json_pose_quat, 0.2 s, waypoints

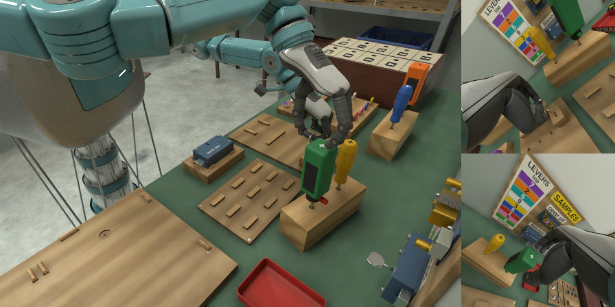R 647 -112 1050, 0 -7 -100, 81 -58 4, 59, tips 15 10 124, 21 84 126, 4 84 126. L 645 85 892, 11 -4 -99, -92 38 -12, 0, tips 17 -37 106, 19 -52 108, 7 -44 63. Base. Camera 646 -538 1317, -27 74 -61, 95 32 -3
{"right": {"position": [0.647, -0.112, 1.050], "rotation": [0.031, 0.889, 0.457, -0.014], "gripper": 0.059, "thumb": [0.015, 0.010, 0.124], "index": [0.021, 0.084, 0.126], "middle": [0.004, 0.084, 0.126]}, "left": {"position": [0.645, 0.085, 0.892], "rotation": [0.034, -0.553, 0.831, -0.049], "gripper": 0.000, "thumb": [0.017, -0.037, 0.106], "index": [0.019, -0.052, 0.108], "middle": [0.007, -0.044, 0.063]}, "base": [0.000, 0.000, 0.000]}

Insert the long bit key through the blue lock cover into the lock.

{"right": {"position": [0.605, -0.095, 1.057], "rotation": [0.030, 0.886, 0.463, -0.016], "thumb": [0.015, 0.010, 0.125], "index": [0.020, 0.083, 0.126]}, "left": {"position": [0.597, 0.076, 0.926], "rotation": [0.032, -0.550, 0.833, -0.046], "thumb": [0.018, -0.041, 0.104], "index": [0.020, -0.047, 0.105], "middle": [0.007, -0.044, 0.064]}}
